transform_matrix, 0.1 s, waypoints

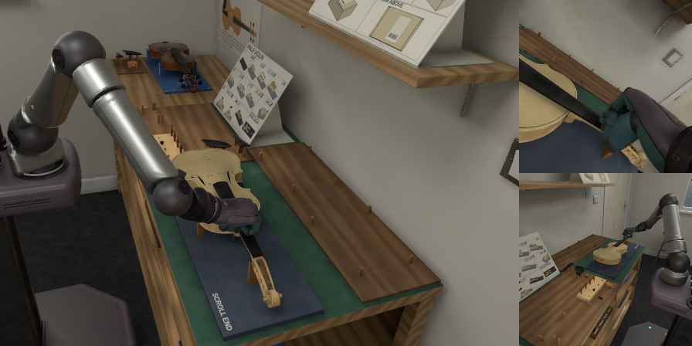R 496 -419 116, 34 9 -94, 94 1 34, 0, tips 21 44 80, 17 49 125, 6 43 74, -10 40 66, -23 39 60. Base. Camera 169 -1175 775, 36 78 -52, 92 -37 8
matrix: -0.036 0.940 0.338 0.496 0.996 0.006 0.089 -0.419 0.082 0.340 -0.937 0.116; gripper: 0.000; thumb: 0.021 0.044 0.080; index: 0.017 0.049 0.125; middle: 0.006 0.043 0.074; ring: -0.010 0.040 0.066; little: -0.023 0.039 0.060
base: 0.000 0.000 0.000

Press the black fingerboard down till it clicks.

matrix: -0.035 0.947 0.318 0.496 0.996 0.005 0.094 -0.419 0.088 0.320 -0.943 0.104; thumb: 0.022 0.045 0.080; index: 0.017 0.048 0.125; middle: 0.006 0.044 0.074; little: -0.022 0.038 0.060
